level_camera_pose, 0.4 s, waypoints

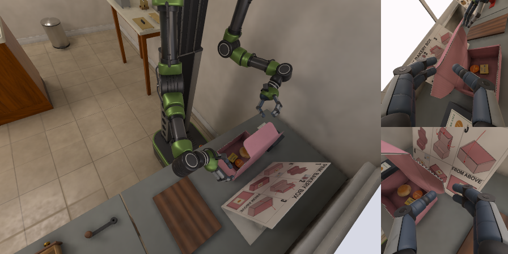R 244 688 293, 82 55 -16, -19 0 -98, 31, tips 0 -24 146, 12 23 147, -12 23 147. L 451 602 561, -16 27 -95, -68 67 30, 30, tips 0 24 145, 12 -23 146, -12 -23 146. Base. Camera 887, 9 80 60, 99 -11 0
R561672323582555484481500402031t500500500i500500500m500500500 L613651390484527405432567530030t500500500i500500500m500500500 B500500500

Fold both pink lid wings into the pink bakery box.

R561672323582555484481500402030 L638666393493541409405526519030m500501500
